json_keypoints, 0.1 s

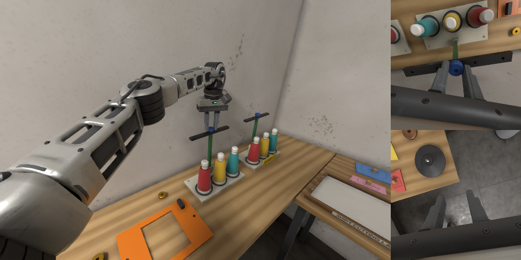R 446 -658 1011, 24 -10 -97, -41 -91 0, 38. L 601 317 1024, 0 1 -100, -74 68 0, 24. Base. Head 35 25. Camera 115 53 1266, 74 52 -42, 57 -82 0
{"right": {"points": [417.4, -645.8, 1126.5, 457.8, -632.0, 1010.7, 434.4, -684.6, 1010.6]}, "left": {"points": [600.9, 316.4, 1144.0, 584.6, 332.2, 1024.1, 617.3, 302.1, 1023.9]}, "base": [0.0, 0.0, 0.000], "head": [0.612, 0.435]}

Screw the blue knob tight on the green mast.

{"right": {"points": [417.7, -646.0, 1126.5, 458.2, -632.3, 1010.8, 434.7, -684.8, 1010.6]}, "left": {"points": [600.5, 316.5, 1144.0, 594.5, 335.3, 1024.1, 607.3, 299.0, 1023.9]}}
